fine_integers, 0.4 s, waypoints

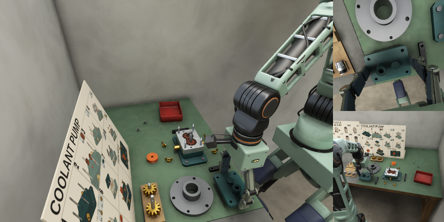R 428 122 37, 0 -1 -100, -1 -100 1, 101. Base. Camera 687 426 522, -19 -82 -54, -97 23 -2
42846,12245,3733,31329,-152,0,10116,0,0,0

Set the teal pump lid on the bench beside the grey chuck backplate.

42797,12200,1703,31426,-99,86,9178,-48,-11,0
